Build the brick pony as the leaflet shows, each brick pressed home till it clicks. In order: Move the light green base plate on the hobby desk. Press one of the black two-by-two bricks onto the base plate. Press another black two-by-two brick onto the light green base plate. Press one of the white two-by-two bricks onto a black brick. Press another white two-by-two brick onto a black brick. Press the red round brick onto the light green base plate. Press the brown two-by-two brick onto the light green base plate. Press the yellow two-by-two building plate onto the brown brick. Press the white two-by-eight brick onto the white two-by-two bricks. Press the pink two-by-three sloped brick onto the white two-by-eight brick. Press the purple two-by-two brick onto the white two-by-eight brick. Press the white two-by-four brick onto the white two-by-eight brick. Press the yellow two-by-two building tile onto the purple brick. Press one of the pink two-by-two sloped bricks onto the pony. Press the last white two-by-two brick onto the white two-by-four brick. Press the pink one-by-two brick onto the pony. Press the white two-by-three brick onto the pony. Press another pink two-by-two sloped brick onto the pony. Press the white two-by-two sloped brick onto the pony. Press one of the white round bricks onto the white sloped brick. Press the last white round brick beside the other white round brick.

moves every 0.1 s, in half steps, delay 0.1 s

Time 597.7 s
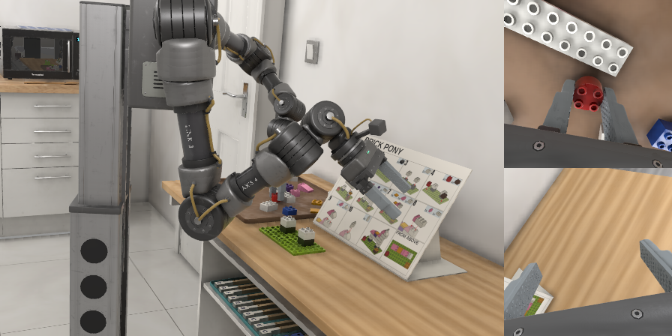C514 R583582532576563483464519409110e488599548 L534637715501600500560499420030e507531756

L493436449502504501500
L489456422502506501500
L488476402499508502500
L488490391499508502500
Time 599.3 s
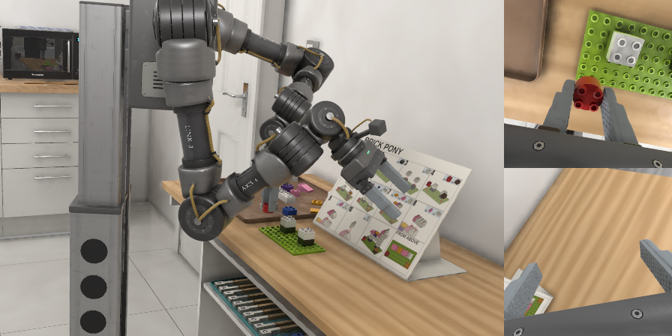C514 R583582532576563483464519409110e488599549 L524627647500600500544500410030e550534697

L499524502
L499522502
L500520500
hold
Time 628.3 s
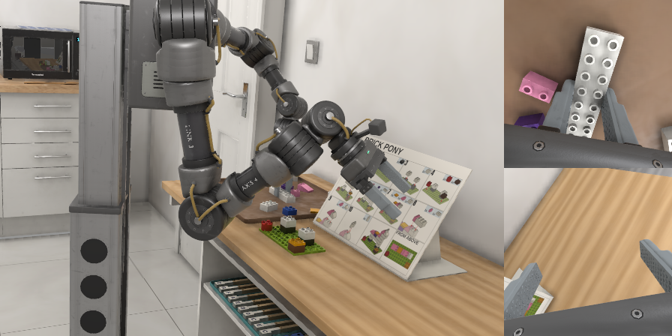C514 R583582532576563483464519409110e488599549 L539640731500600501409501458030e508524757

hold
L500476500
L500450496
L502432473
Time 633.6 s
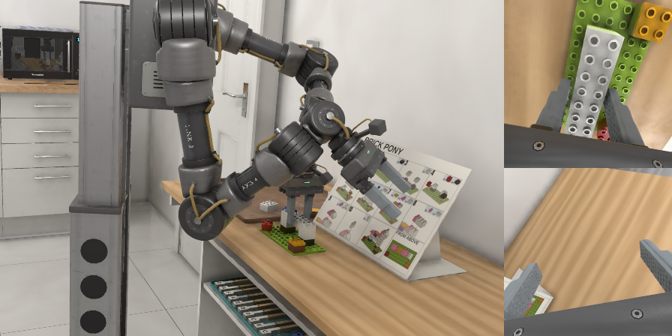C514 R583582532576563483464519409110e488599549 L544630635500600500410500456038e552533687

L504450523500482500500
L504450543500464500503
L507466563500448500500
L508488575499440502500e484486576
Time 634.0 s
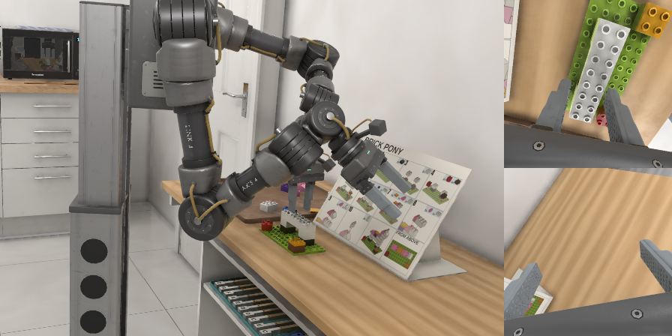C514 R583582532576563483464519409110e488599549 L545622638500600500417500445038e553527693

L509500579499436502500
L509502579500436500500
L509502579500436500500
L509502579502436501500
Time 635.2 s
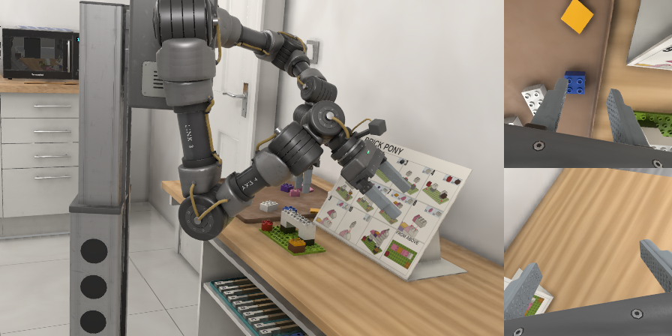C514 R583582532576563483464519409110e488599549 L551622687500600500538500407044e532524737

L509510577500436500500
L509512577500436500500
L508512577500434500500
L507512578500436500500
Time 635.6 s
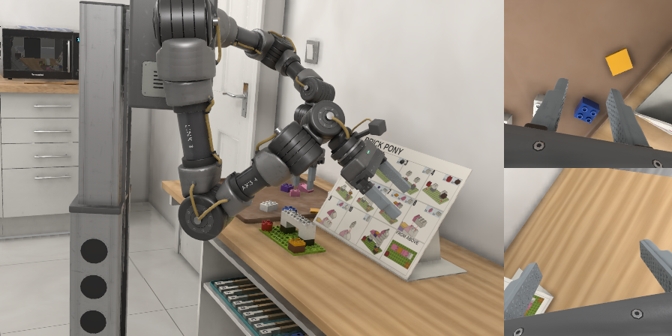C514 R583582532576563483464519409110e488599549 L553624703500600500575500434044e523525746

L509510579500436500500
L509510579502436501500
L509510577503434499500e473498519
L509512577501434498500e475496518
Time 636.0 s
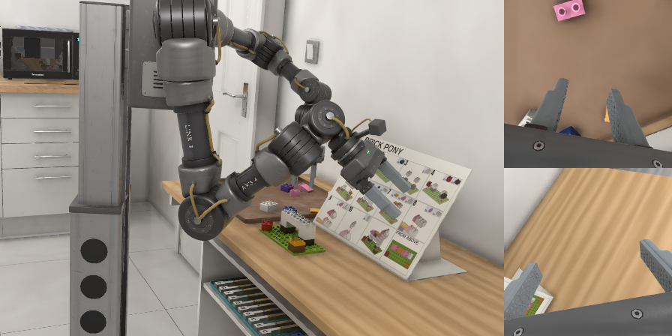C514 R583582532576563483464519409110e488599549 L554627719500600500597500475044e515525752

L509512579500436500500
L509510579500436500500
L508510577500436500500
L508512577502436501500
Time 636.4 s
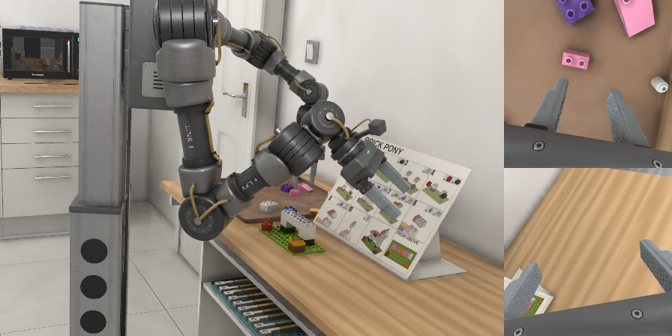C514 R583582532576563483464519409110e488599549 L557629735500600500598500521044e511525755

L510510575502438501500
L508510570501442498500
L507508557501452498500
L502506542500466500500
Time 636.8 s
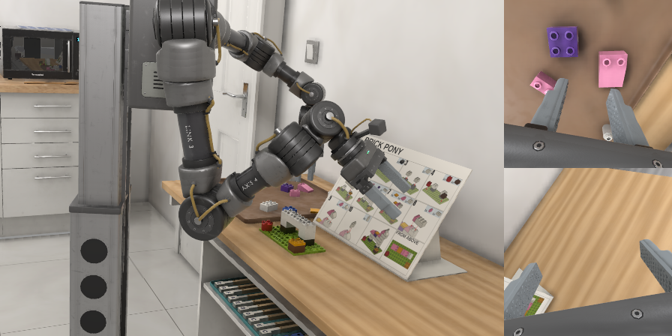C514 R583582532576563483464519409110e488599549 L559631751500600500579500562044e509527756

L504502528500476500500
L502502516502486501500
L501502507
hold
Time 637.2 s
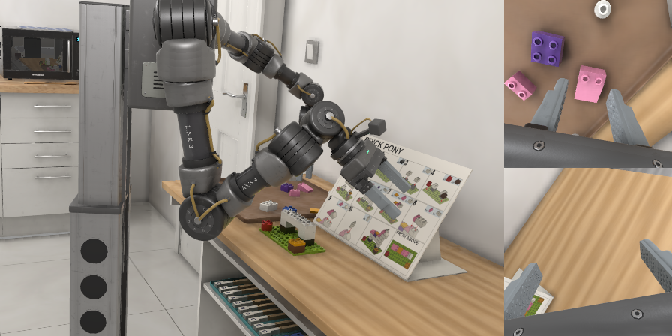C514 R583582532576563483464519409110e488599549 L559632758500600500565500576044e509529755

hold
L500518500501498498500
L502536501499496497500
L502542501
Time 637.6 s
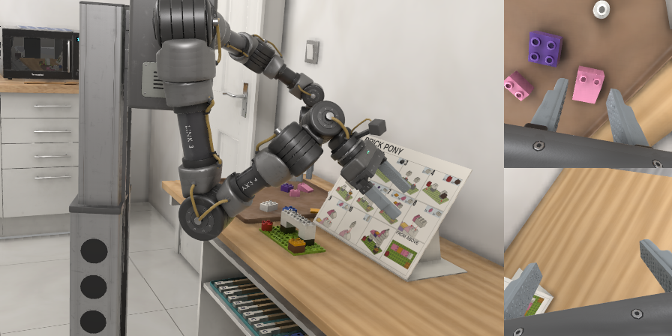C514 R583582532576563483464519409110e488599549 L559634758500600500565500576044e509530755

L502534501
L503518499
L500506500
hold
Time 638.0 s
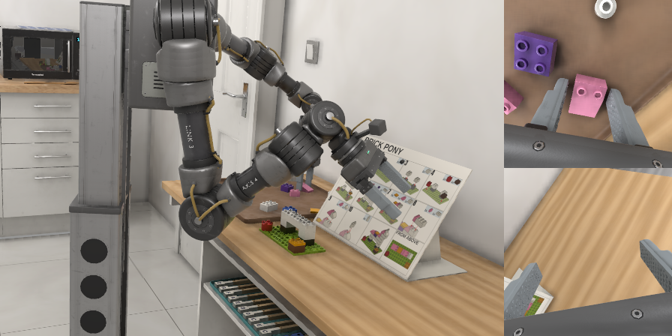C514 R583582532576563483464519409110e488599549 L560641758500600499564500577044e511534752

L498500499500500500460
L500498500500500500460
L500500500500500500460
L500500500500500500462
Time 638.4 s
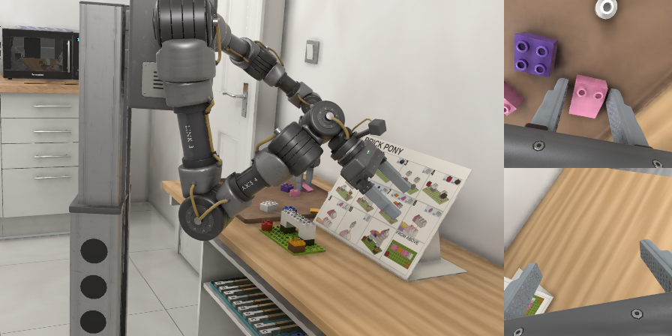C514 R583582532576563483464519409110e488599549 L560641758501600500564500577038e511534752

hold
hold
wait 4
L500474500
L500446496500502500500
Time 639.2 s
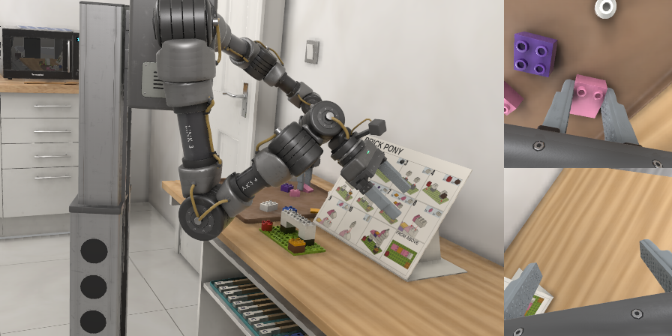C514 R583582532576563483464519409110e488599549 L560641758501600500564500577030e511534752

L496430479500520500500e483450525
L492434456500540500500
L489452437500556500500
L488474430499564502500
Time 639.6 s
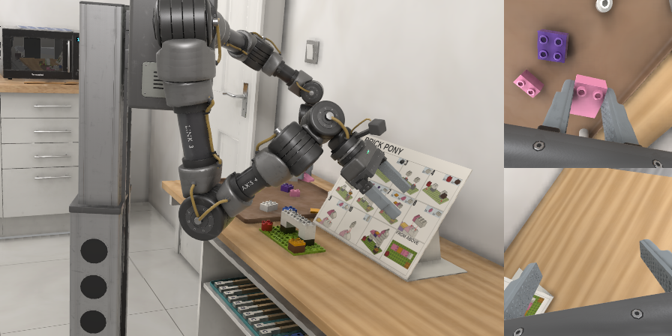C514 R583582532576563483464519409110e488599549 L559629754501600500574499568030e507526757

L487486426499566502500
L487488426500568500500
L485488425500568500500
L486486423500568500500
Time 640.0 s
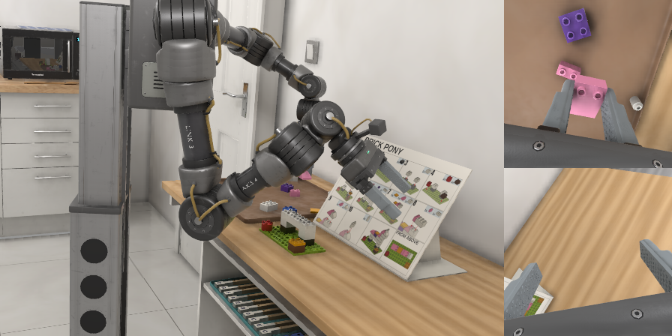C514 R583582532576563483464519409110e488599549 L556624739501600500596499527030e507523757

L488486424500568500500e524488488
L487486426500568500500
L487488426499566502500
L487488426499568502500
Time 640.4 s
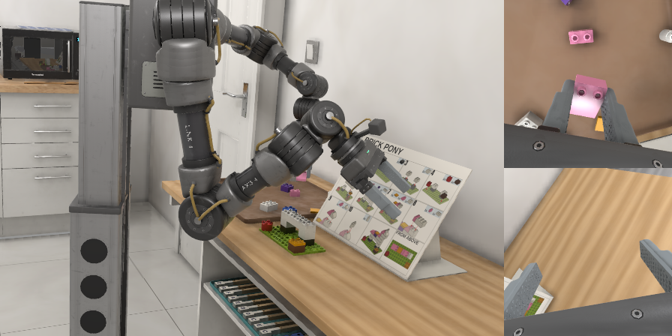C514 R583582532576563483464519409110e488599549 L553622723501600500598499479030e512521755

L487488426500568500500
L487486426500566500500
L487486426500566500500
L487486426500568500500
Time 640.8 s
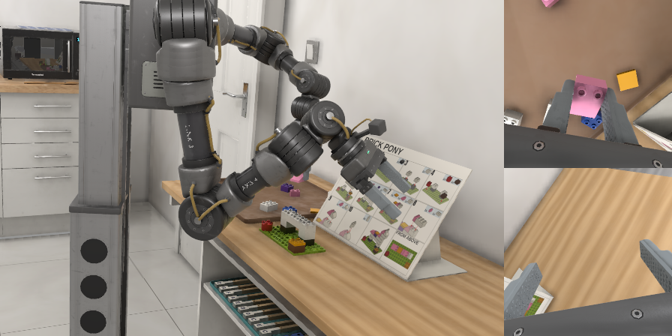C514 R583582532576563483464519409110e488599549 L550619708501600500577500436030e518521751

L487488426500568500500
L487490426500566500500e548498457
L487492426499566502500e549496453
L487492426499568502500e549500449
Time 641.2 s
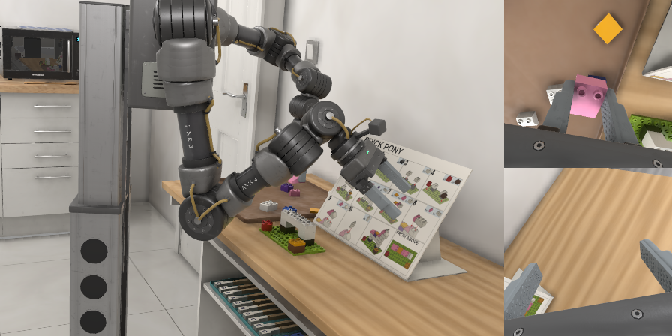C514 R583582532576563483464519409110e488599549 L548617693501600500538500407030e527522743

L485492425500568500500e549502444
L485494425500566500500
L487494426500566500500e551492432
L487496426500566500500e552484426
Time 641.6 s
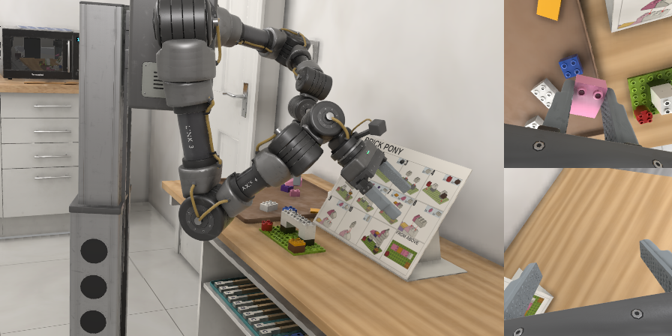C514 R583582532576563483464519409110e488599549 L545615677501600500490500401030e537522732

L487498426500568500500e549486423
L488500424500568500500
L487500426500568500500
L486498427500566500500
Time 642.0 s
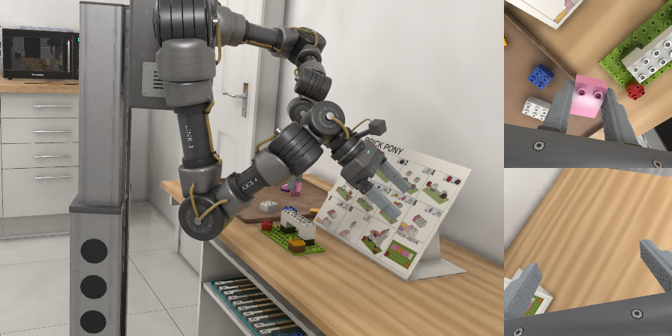C514 R583582532576563483464519409110e488599549 L542615662501600500445500417030e547520716

L487500432499560502500
L490502440499552502500
L493510460500536500500
L495518481500518500500
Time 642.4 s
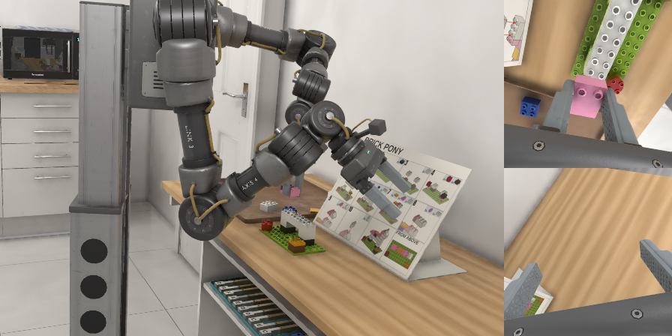C514 R583582532576563483464519409110e488599549 L539615648500600500415500448030e552521701

L498522495500506500500
L500518500
L500510500
hold
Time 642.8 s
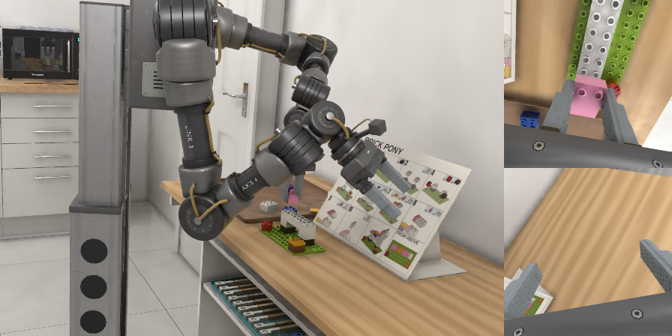C514 R583582532576563483464519409110e488599549 L539619646500600500411500455030e552524698

L500500500
hold
hold
L500512500
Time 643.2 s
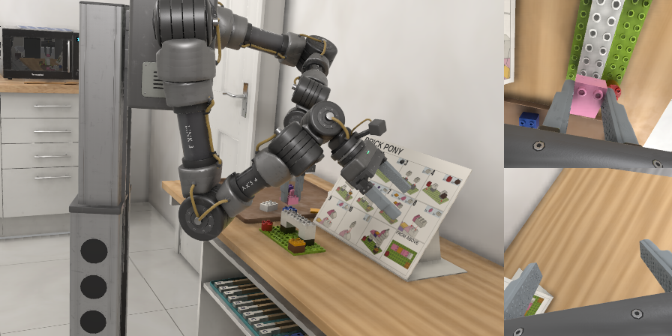C514 R583582532576563483464519409110e488599549 L539619645500600500411500455030e552525698

L501522498
L501526498
L500524500
L499516502
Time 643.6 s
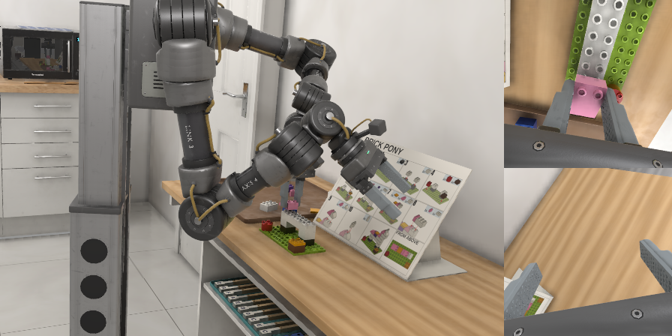C514 R583582532576563483464519409110e488599549 L539623645500600500411500455030e552527698

L497510501
L498510499
L500516500
L500518500
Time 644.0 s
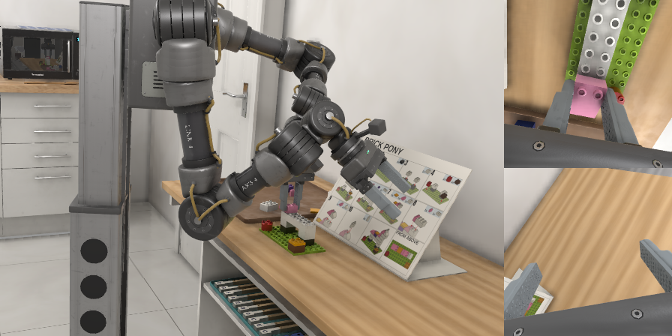C514 R583582532576563483464519409110e488599549 L539625645500600500411500455030e551529698

L500518500
hold
hold
L500512500
L500504500
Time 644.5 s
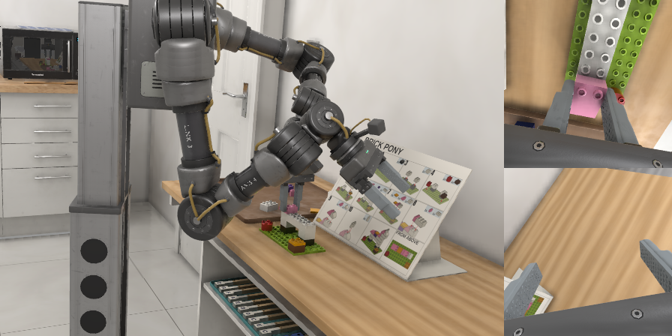C514 R582582532576562483464519409110e488599549 L539626645500600500411500455030e551530698

hold
hold
hold
hold
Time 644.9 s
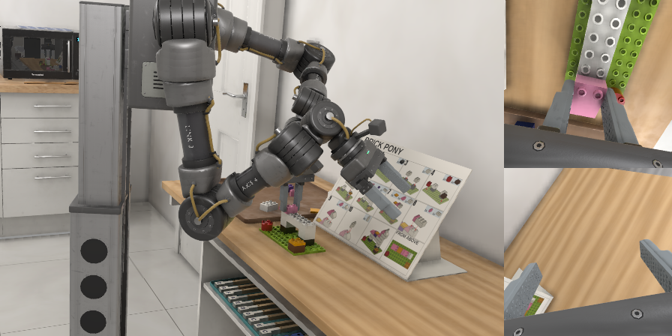C514 R583582532576563483464519409110e488599549 L539626645500600500411500455030e551530698

hold
L500504500500500500510
L500504500500500500508
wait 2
L501490498
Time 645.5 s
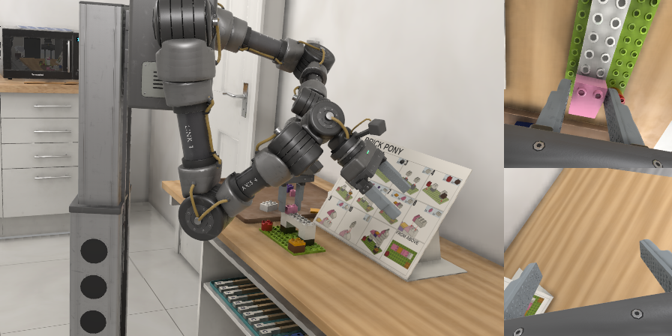C514 R583582532576563483464519409110e488599549 L539626645500600500411500455038e551530698

L500470500
L501452513e507456514
L500444537500498500500
L501456565500494500503
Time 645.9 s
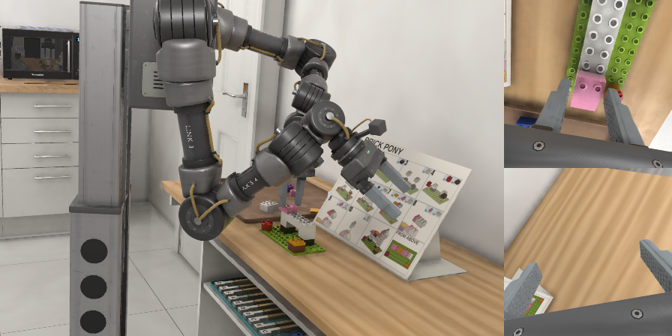C514 R583582532576563483464519409110e488599549 L539621646500600500411500455038e552526699

L505478593500490500500
L505496610499488502504
L503502614499488502500
L504506612500488500500
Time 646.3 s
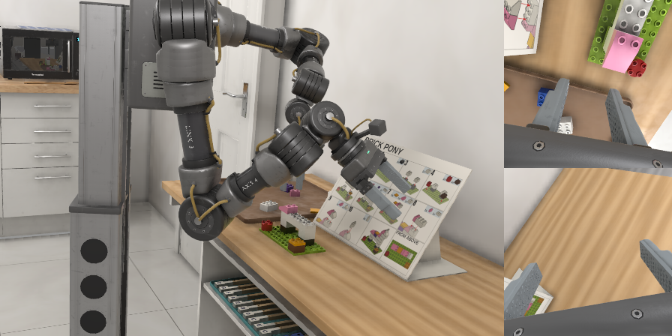C514 R583582532576563483464519409110e488599549 L540615663500600500414500450042e546520717

L505508610500490500500e432488597
L503512609500490500500e429486590
L505516610500488500500
L505522610500488500503
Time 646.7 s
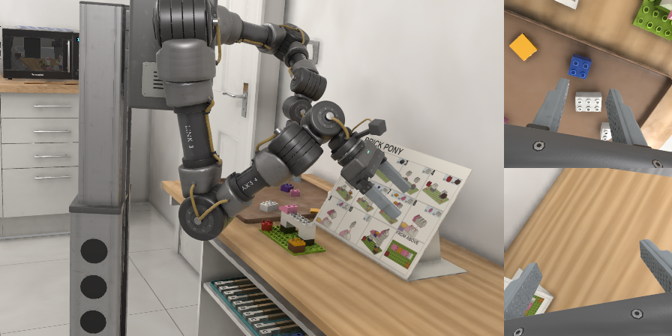C514 R583582532576563483464519409110e488599549 L541617686500600500418500443042e533517738

L505524610502490501500
L503526609502490501500
L504526607500488500500
L505526608501488498500
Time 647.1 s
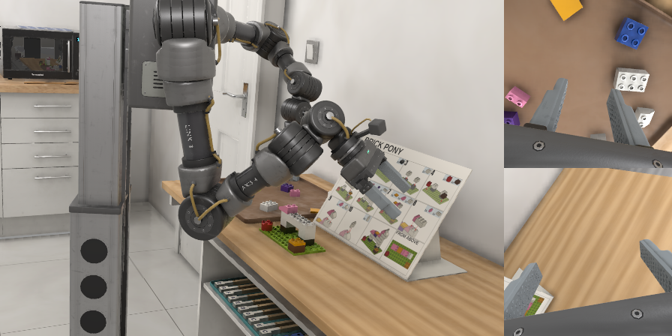C514 R583582532576563483464519409110e488599549 L542622708499600500422499437045e518517752

L504526607501490498500
L504526607500490500500e458498524
L504526606500488500500e470500516
L507524598501490498500
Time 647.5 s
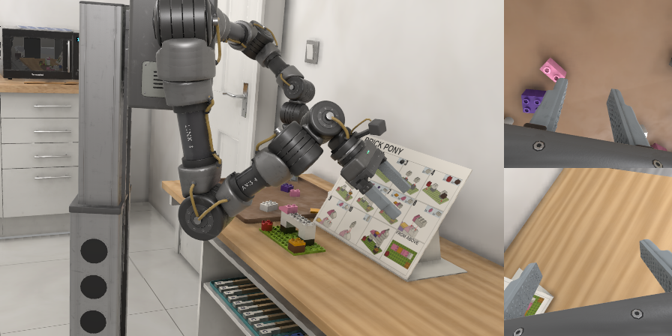C514 R583582532576563483464519409110e488599549 L543627731500600500427499431045e506518759

L503520588501492498500
L503516566500494500500
L501510544502494501500
L501506524
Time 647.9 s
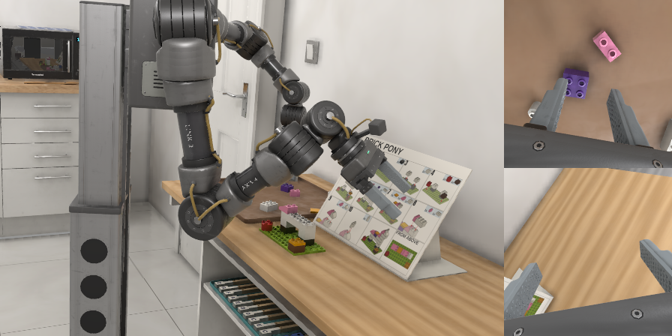C514 R583582532576563483464519409110e488599548 L544632749500600499432499427045e502519761

hold
hold
hold
L503518499500496500500
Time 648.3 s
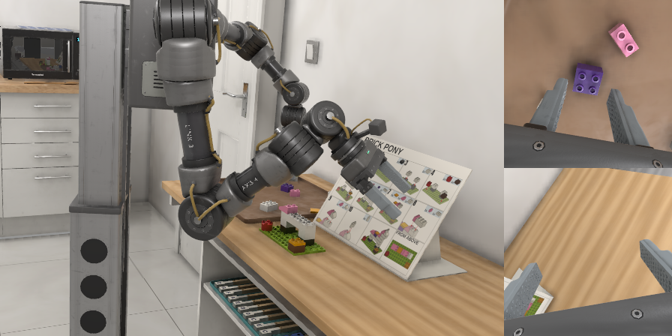C514 R583582532576563483464519409110e488599548 L544632752500600500433500426045e502519761

L504536500498494499500
L503540499
L501532498
L501518498
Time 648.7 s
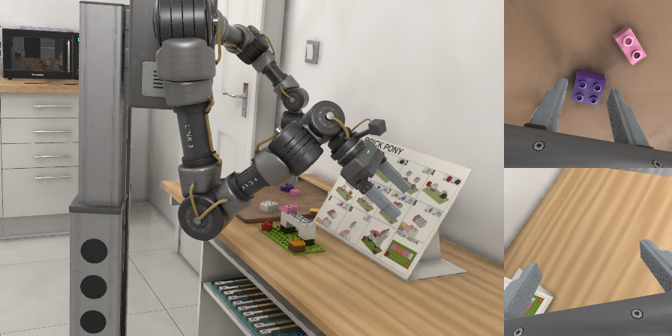C514 R583582532576563483464519409110e488599548 L545638752500600499435500424045e504523759

hold
hold
L500500500500500500460
L500500500500498500460
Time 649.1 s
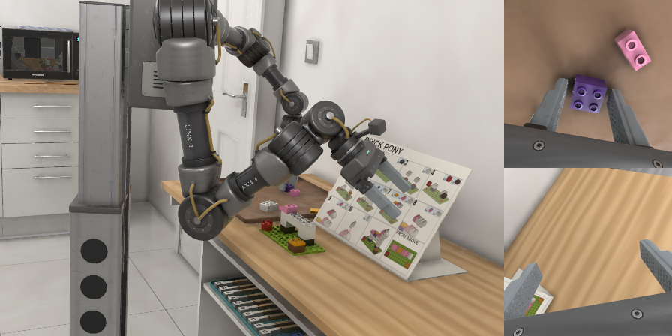C514 R583582532576563483464519409110e488599548 L545640752500600499435500424045e505524759

L500500500500500500460
L498498499500500500467
hold
L500500500
